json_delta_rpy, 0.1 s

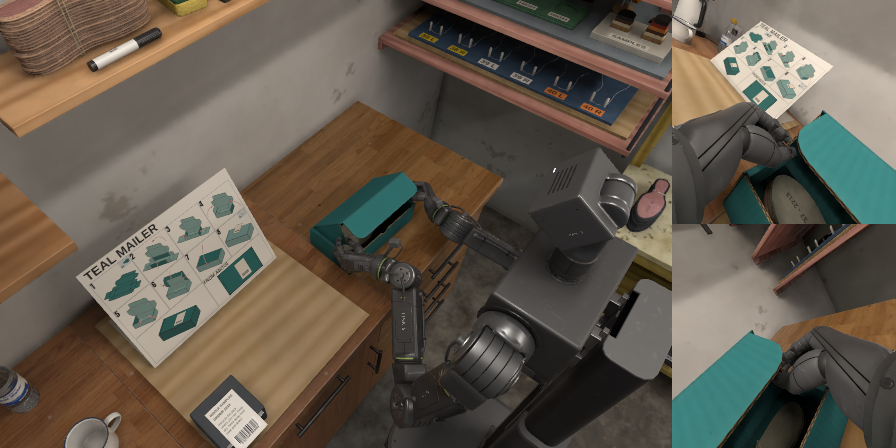R 518 -201 1030, 92 32 -24, 33 -94 0, 7, tips 14 30 104, 15 50 106, 6 50 106, -11 47 101, -23 45 91. L 532 45 1028, 85 -47 -25, -49 -87 -1, 0, tips 14 -34 104, 17 -47 106, 3 -47 107, -10 -42 102, -23 -41 91. Base. Camera 60 637 2082, 39 -47 -79, -76 -65 1

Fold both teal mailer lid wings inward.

{"right": {"position": {"x": -1.2, "y": -0.7, "z": 0.2}, "grip": 0.35, "thumb": {"thumb_x": -0.1, "thumb_y": -5.4, "thumb_z": 0.0}, "index": {"index_x": 0.9, "index_y": 6.7, "index_z": -0.5}, "middle": {"middle_x": -0.9, "middle_y": 3.5, "middle_z": -0.1}, "ring": {"ring_x": 0.0, "ring_y": 3.9, "ring_z": 0.5}, "little": {"little_x": -0.5, "little_y": 7.2, "little_z": 0.5}}, "left": {"thumb": {"thumb_x": -1.2, "thumb_y": 0.9, "thumb_z": -0.1}, "ring": {"ring_x": -0.2, "ring_y": 1.0, "ring_z": -0.6}}}
